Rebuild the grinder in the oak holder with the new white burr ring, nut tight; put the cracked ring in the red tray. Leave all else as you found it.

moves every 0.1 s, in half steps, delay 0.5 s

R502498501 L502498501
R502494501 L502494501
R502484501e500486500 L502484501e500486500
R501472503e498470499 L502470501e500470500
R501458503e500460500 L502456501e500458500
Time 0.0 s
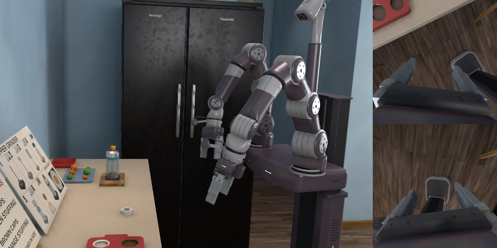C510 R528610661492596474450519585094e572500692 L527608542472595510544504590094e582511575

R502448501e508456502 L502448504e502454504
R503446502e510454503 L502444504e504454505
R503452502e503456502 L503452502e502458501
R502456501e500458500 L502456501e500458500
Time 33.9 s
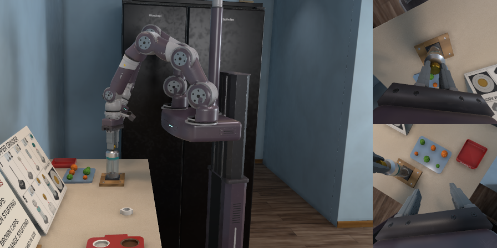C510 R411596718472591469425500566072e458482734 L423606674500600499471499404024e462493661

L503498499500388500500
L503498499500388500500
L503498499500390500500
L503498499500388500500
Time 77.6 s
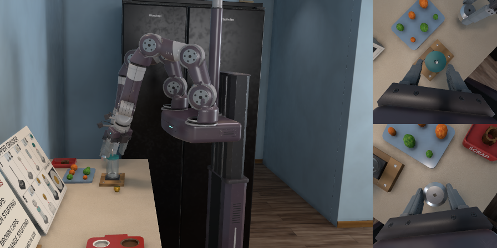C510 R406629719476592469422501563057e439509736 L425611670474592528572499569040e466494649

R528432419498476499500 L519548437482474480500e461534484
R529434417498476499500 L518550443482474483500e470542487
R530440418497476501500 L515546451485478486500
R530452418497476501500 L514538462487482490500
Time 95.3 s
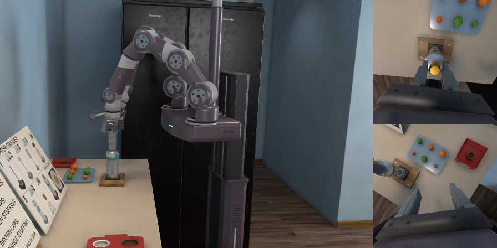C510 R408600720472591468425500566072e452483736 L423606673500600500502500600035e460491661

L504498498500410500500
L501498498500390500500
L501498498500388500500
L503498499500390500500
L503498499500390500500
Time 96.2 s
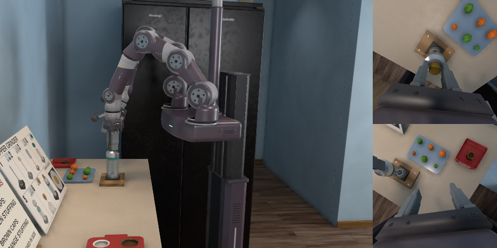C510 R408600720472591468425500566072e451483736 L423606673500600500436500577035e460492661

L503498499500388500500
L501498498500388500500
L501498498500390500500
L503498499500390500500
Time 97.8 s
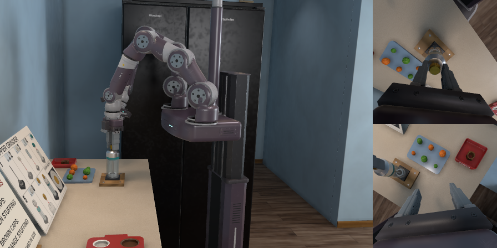C510 R408600720472591468425500566072e451483736 L423606673500600500573500432035e460492661

L504498498500390500500
L503498499500398500500
L501498498500434500500
hold
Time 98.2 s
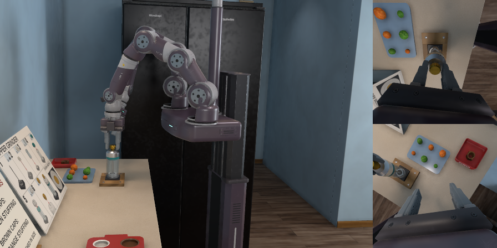C510 R408600720472591468425500566072e451483736 L423606673500600500600500506035e460492661

hold
hold
L503498499499546502478
L503498499499590502500
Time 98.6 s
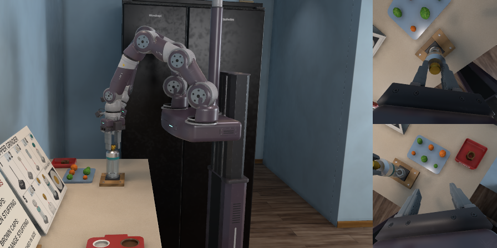C510 R408600720472591468425500566072e451483736 L423606673500600500565500576035e461492661

L503498499500610500500
L503500499500610500500
L504498498500612500500
L504498498500612500500
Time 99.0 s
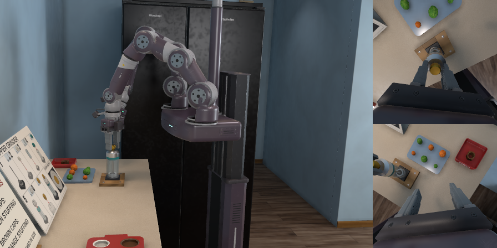C510 R408600720472591468425500566072e451483736 L423606673500600500557500583035e461492661

L504498498501612498500
L504500498500610500500
L504498498500610500500
L502498497500610500500
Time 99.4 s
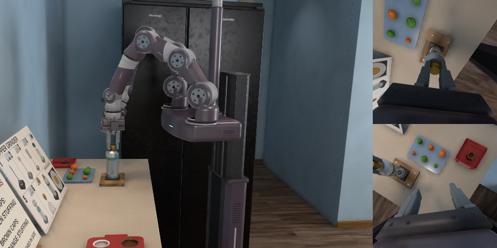C510 R408600720472591468425500566072e451483736 L423606673499600500597501524025e461492661

L502498497500610500500
L503500499500612500500
L503500499497612501500
L503498499499612502500
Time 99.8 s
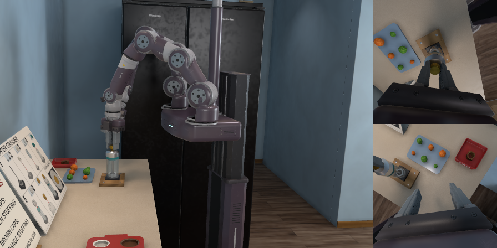C510 R408600720472591468425500566072e451483736 L423606673499600501578501437025e461492661

L502498497500612500500
L503498499500610500500
L503500499499610502500
L503498499499610502500
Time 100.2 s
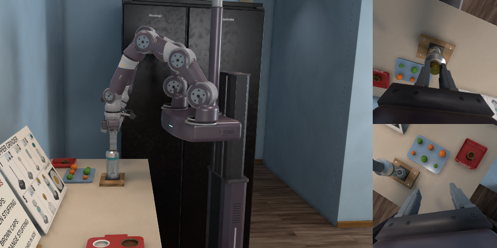C510 R408600720472591468425500566072e451483736 L423606673500600501518501402025e461492661

L504498498500612500500
L504498498500612500500
L504498498500610500500
L504498498500610500500
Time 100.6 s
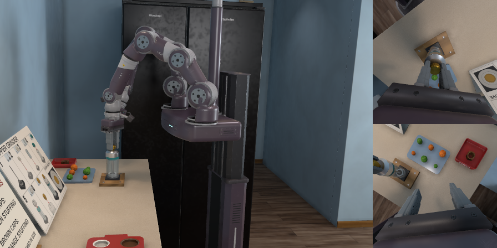C510 R408600720472591468425500566072e451483736 L423607673500600501440500420025e461492661

L504498498500610500500
L503498499500610500500
L503498499500612500500
L504498498500612500500
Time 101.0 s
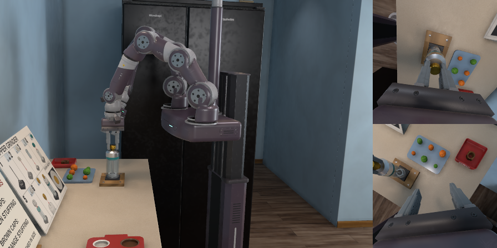C510 R408600720472591468425500566072e452483736 L423607673500600500400500499025e461492661

L504498498500610500500
L504498498500602500510
L504498498500566500500
hold
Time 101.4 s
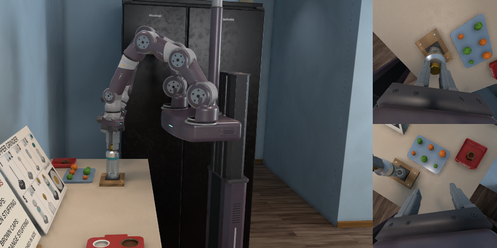C510 R408600720472591468425500566072e452483736 L423607673500600500424500564025e461492661

hold
hold
hold
L503500499500456500500
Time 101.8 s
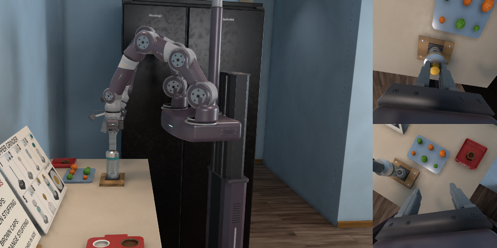C510 R408600720472591468425500566072e452483736 L423607673500600500493500600026e461492661

L503498499500410500500
L503498499500390500500
L503498499499390502500
L503500499499390502500
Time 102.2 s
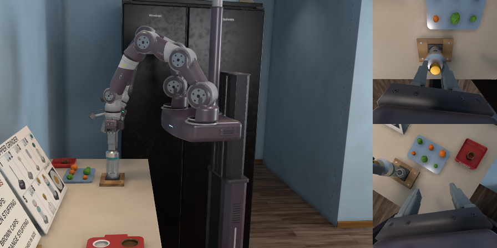C510 R408600720472591468425500566072e451483736 L423607673500600500503500600035e461492661

L503498499500390500500
L501498498502390501500
L502498497500390500500
L504498498500390500500
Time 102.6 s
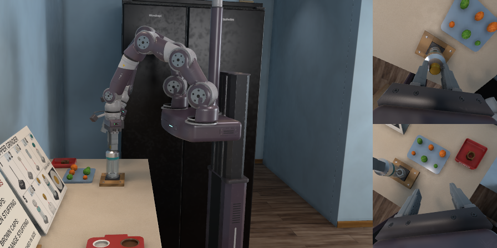C510 R408600720472591468425500566072e452483736 L423607673500600500444500583035e461492661

L503498499500390500500
L503498499500390500500
L503498499500388500500
L503498499500390500500
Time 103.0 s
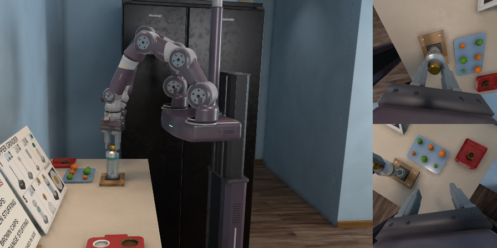C510 R408600720472591468425500566072e451483736 L423607673500600500401500516035e461492661

L503498499500390500500
L504500498502390501500
L504498498502390501500
Re502500501 L503498499500390500500e495496501
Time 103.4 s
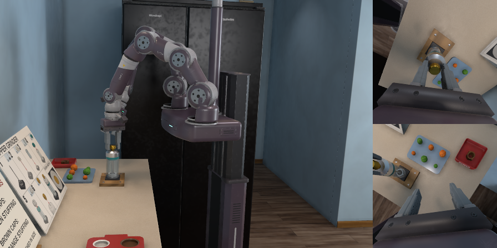C510 R408600720472591468425500566072e451483736 L423607673500600500420500439035e461493661

L503498499500388500500
L503500499500390500500
L503500499500390500500
L503498499500388500500
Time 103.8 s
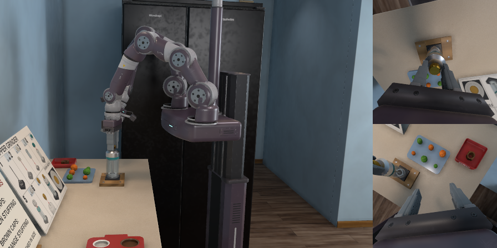C510 R408600720472591468425500566072e451483736 L423607673500600501499501400035e461492661

L503496499500388500500
L503498499500390500500
L501498498499390502500
L504498498499390502500
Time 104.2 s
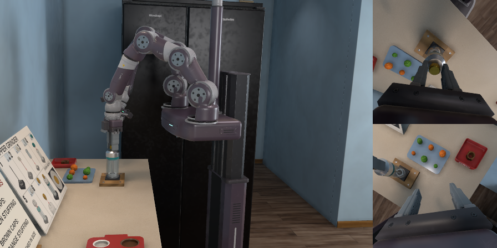C510 R408600720472591468425500566072e452483736 L423607673500600500565500424035e461492661

L504498498502390501500
L503500499502388501500
L503498499500396500500
L503498499500436500500
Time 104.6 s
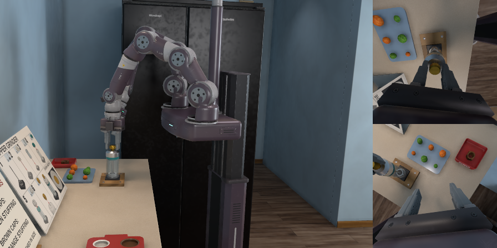C510 R408600720472591468425500566072e452483736 L423607673500600500600500496035e461492661

L503498499500476500500
hold
hold
L501498498500546500478
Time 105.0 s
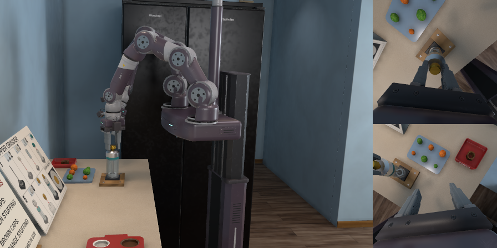C510 R408600720472591468425500566072e452483736 L423607673500600500572500570035e461492661

L501498498500590500500
L504498498500610500500
L504500498502610501500
L504500498502610501500
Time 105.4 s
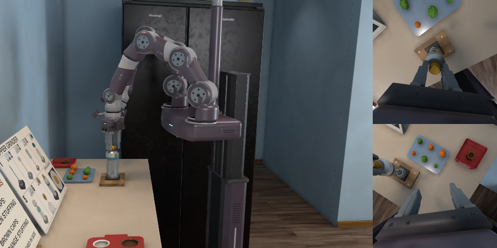C510 R408600720472591468425500566072e452483736 L423607673500600500557500582035e461492661

L504500498500610500500
L504500498500612500500
L504500498500612500500
L504500498500610500500
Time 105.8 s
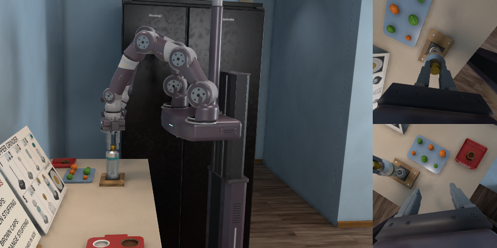C510 R408600720472591468425500566072e452483736 L423607673500600500594500533025e461492661

L504500498500610500500
L504500498500612500500
L504500498500610500500
L504500498500610500500
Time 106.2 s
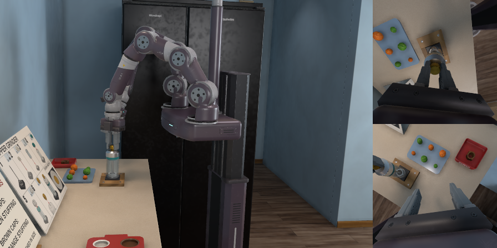C510 R408600720472591468425500566072e452483736 L423607673500600501589500454025e461492661

L504500498500610500500
L504500498500610500500
L504500498502612501500
L504500498502610501500
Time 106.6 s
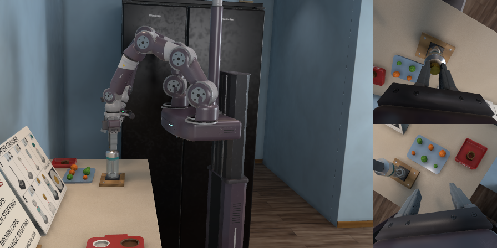C510 R408600720472591468425500566072e452483736 L423607673500600500527500404025e461492661

L503500499500610500500
L503500499500612500500
L504500498500612500500
L504500498500610500500
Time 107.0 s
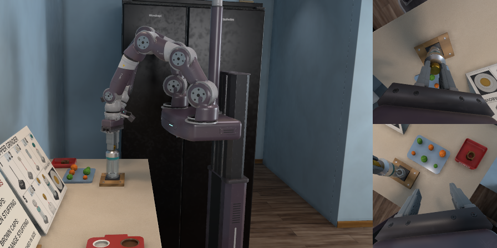C510 R408600720472591468425500566072e452483736 L423607673500600500448500414025e461492661

L504500498500610500500
L504500498500610500500
L504500498500612500500
L504500498500612500500
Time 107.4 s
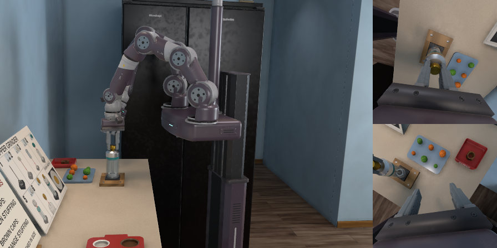C510 R408600720472591468425500566072e452483736 L423607673500600500402500479025e461493661

L504498498500610500500
L504498498500610500500
L504500498500604500510
L504498498500566500500
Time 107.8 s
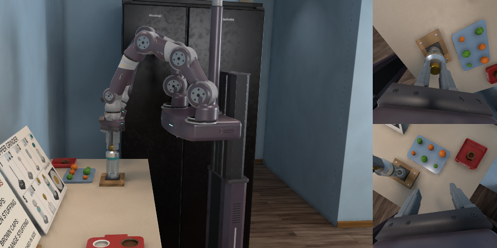C510 R408600720472591468425500566072e452483736 L423607673500600500418500557025e461493661

hold
L501498498
hold
hold
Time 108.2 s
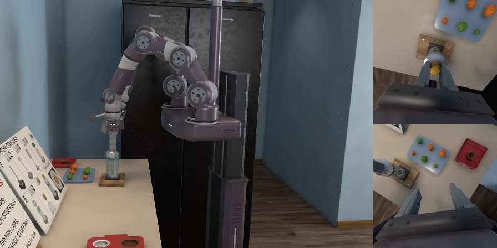C510 R408600720472591468425500566072e452483736 L423607673500600500485500599025e461493661

hold
L503498499500454500500
L503498499500410500500
L503498499500392500500
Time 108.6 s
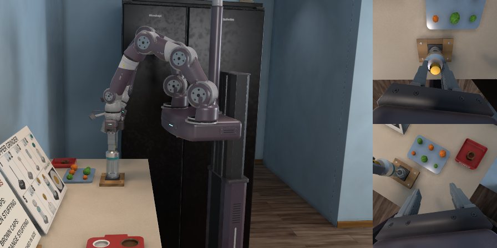C510 R408600720472591468425500566072e452483736 L423607673500600500504500600035e461493661

L503498499500390500500
L503498499500388500500
L504500498500390500500
L504500498500390500500
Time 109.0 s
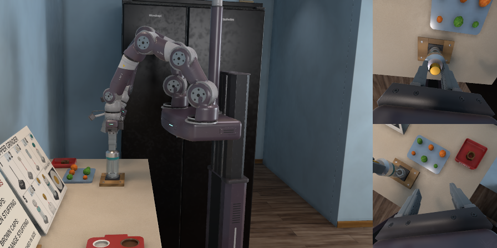C510 R408600720472591468425500566072e452483736 L423607673500600500482500598035e461493661

L503498499500390500500
L503498499500390500500
L503498499500388500500
L503498499500388500500
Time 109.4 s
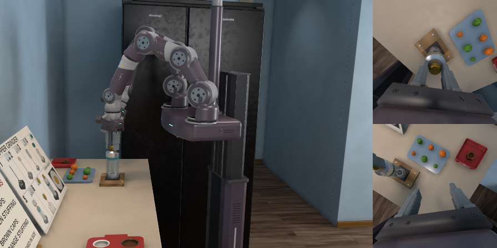C510 R408600720472591468425500566072e452483736 L423607673500600500416500555035e461493661

L503498499500390500500
L503498499500390500500
L503498499500390500500
L504498498500390500500
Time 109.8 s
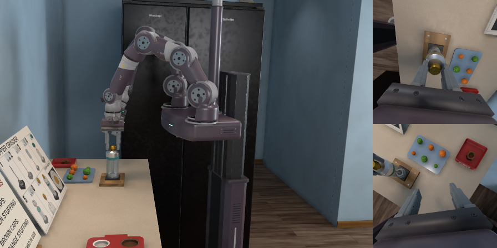C510 R408600720472591468425500566072e452483736 L423607673500600500403500477035e461493661

L504500498500390500500
L501500498500390500500
L501498498500390500500
L503498499502388501500
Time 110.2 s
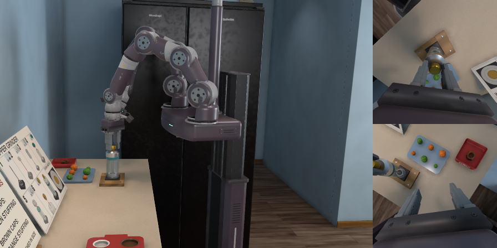C510 R408600720472591468425500566072e452483736 L423607673500600500450500413035e461493661

L503498499502388501500
L503498499500390500500
L503498499500390500500
L503498499500390500500
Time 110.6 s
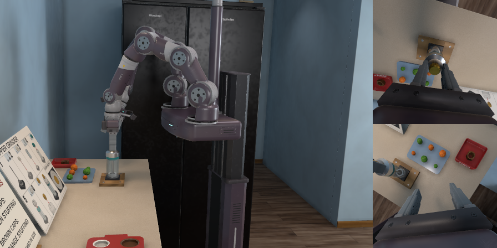C510 R408600720472591468425500566072e452483736 L423607673500600500529500404035e461493661

L503498499500390500500
L503498499500390500500
L504498498500390500500
L504498498499390502500
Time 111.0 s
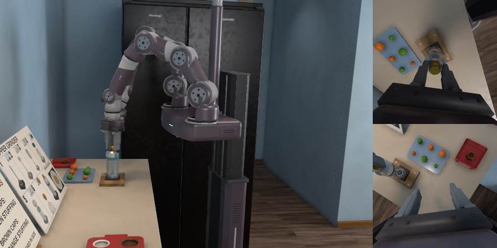C510 R408600720472591468425500566072e452483736 L423607673500600500590500456035e461493661

L503498499499396502500
L503498499500434500500
hold
hold
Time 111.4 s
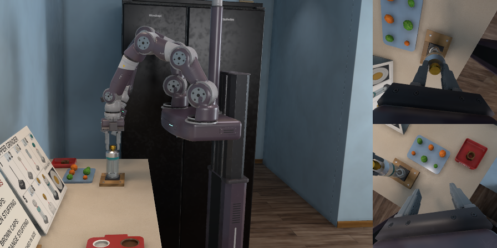C510 R408600720472591468425500566072e452483736 L423607673500600500594500535035e461493661

hold
L503498499500542500478
L503498499500584500500
L503498499502602501500
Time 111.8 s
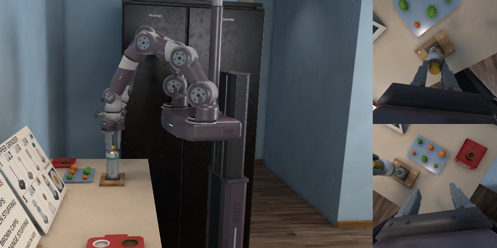C510 R408600720472591468425500566072e452483736 L423607673500600500558500582035e461493661

L503498499502602501500
L503498499500602500500
L503498499500604500500
L503498499500602500500
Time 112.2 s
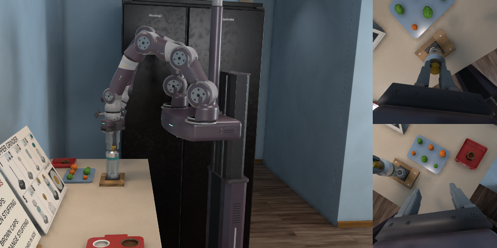C510 R408600720472591468425500566072e452483736 L423607673500600500573500568025e461493661

L503498499500602500500
L503498499500602500500
L503498499500604500500
L504498498500602500500
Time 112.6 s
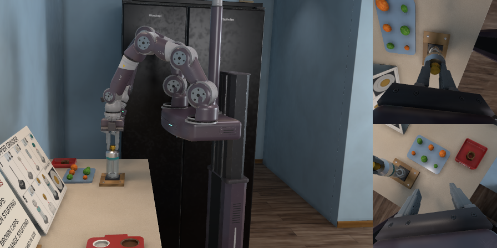C510 R408600720472591468425500566072e452483736 L423607673500600500600500499025e462493661

L504498498500604500500
L504498498500604500500
L504498498500604500500
L504498498500602500500
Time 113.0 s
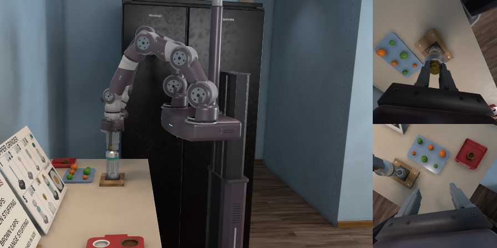C510 R408600720472591468425500566072e452483736 L423607673500600500572500431025e461493661

L504498498500602500500
L504498498500602500500
L504498498500602500500
L504498498500604500500
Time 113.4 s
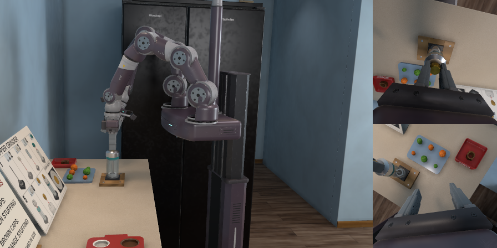C510 R408600720472591468425500566072e452483736 L423607673500600500504500400025e462493661

L504498498500604500500
L504498498500604500500
L504498498500602500500
L503498499499604502500
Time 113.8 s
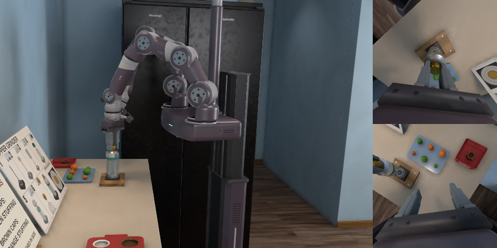C510 R408600720472591468425500566072e452483736 L423607673500600500435500424025e462493661

L503498499499602502500
L503498499500590500500
L504498498500578500500
L504498498500570500500
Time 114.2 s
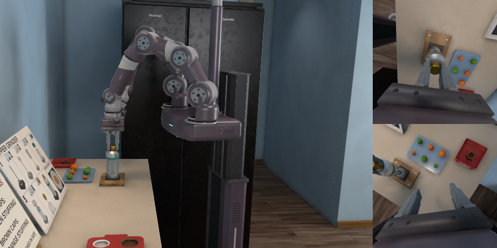C510 R408600720472591468425500566072e452483736 L423607673500600501401500489025e462493661

L504498498500564500500
L504498498500542500500
hold
L504498498500504500500
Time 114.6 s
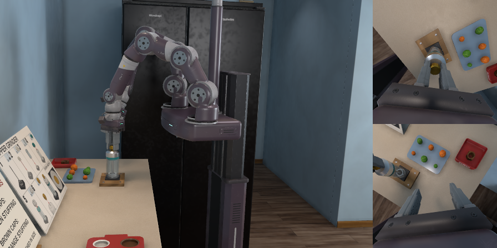C510 R408600720472591468425500566072e452483736 L423607673500600500417500555025e462493661

hold
L504498498500506500500
L504498498500522500500
L504498498500540500500
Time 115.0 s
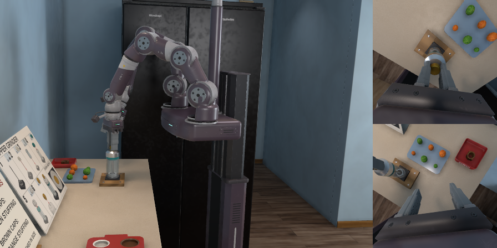C510 R408600720472591468425500566072e452483736 L423607673500600500441500581024e462493661

L504498498500550500500
L504498498500550500516
L504498498500534500500
L503498499
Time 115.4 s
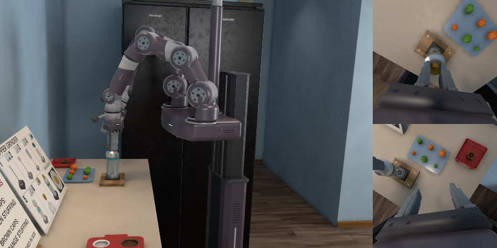C510 R408600720472591468425500566072e452483736 L423607673500600500444500583024e462493661

hold
hold
L503490499
L504478498500500500532
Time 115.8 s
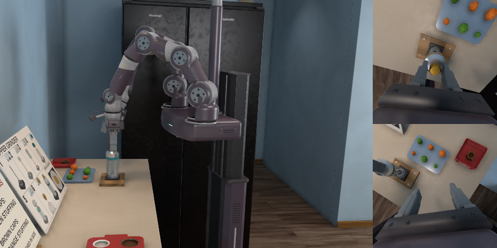C510 R408600720472591468425500566072e452483736 L423607673500600500474500597040e462493661

L506462490499498502500
L510454480499494506500
L514458462496490511500
L519470444492484516500
L524478428492480521500
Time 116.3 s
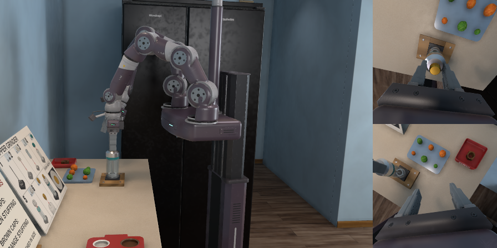C510 R408600720472591468425500566072e452483736 L423606673500600500477500597040e462493661

L527480420492478525500
L529478417494476526500
L529478420495478525500
L528482430496480523500
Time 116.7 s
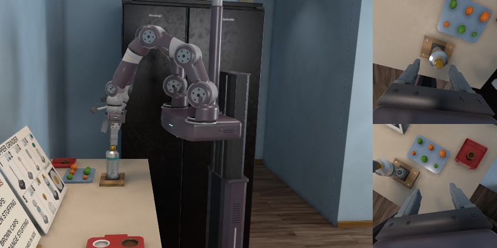C510 R408600720472591468425500566072e452483736 L424598669495600498473500596072e468486658

L522486443496484519500e557500476
L514490462497490512500
L507494476498494508500
L504496489498496503500
